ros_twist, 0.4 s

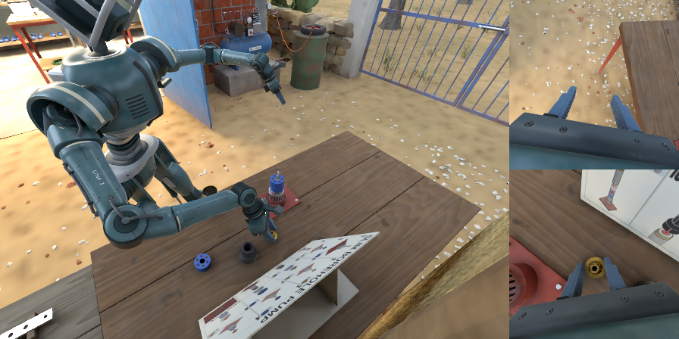R 580 -210 24, 44 2 -90, 4 -100 0, 36. L 533 440 195, 47 20 -86, 40 -91 1, 64. Base. Camera 603 -638 725, -14 71 -69, 98 18 -1

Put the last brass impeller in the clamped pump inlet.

right_twist: {linear: {x: 0.000, y: 0.000, z: -0.001}, angular: {x: 0.00, y: 0.00, z: 0.00}}
right_gripper: {position: 0.008}
left_twist: {linear: {x: 0.000, y: 0.000, z: 0.000}, angular: {x: 0.00, y: 0.00, z: 0.00}}
left_gripper: {position: 0.064}
cmd_vel: {linear: {x: 0.000, y: 0.000}, angular: {z: 0.000}}
